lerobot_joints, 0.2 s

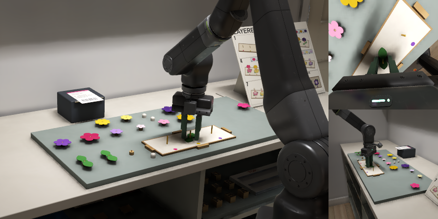R joints 38 39 90 0 51 51, 399 -343 34, 0 0 -100, -100 -2 0, 27. Torso joints 377. Base. Camera 119 992 597, 25 -91 -34, -96 -28 5
{"j1.pos": 37.5, "j2.pos": 38.6, "j3.pos": 90.5, "j4.pos": 0.1, "j5.pos": 51.0, "j6.pos": 51.1, "grip.pos": 25, "t1.pos": 376.8, "forward.pos": 0.0, "left.pos": 0.0, "turn_left.pos": 0.0}

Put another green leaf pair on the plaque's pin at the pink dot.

{"j1.pos": 37.3, "j2.pos": 37.3, "j3.pos": 89.9, "j4.pos": 0.1, "j5.pos": 52.9, "j6.pos": 50.9, "grip.pos": 30, "t1.pos": 376.8, "forward.pos": 0.2, "left.pos": 0.1, "turn_left.pos": 0.0}
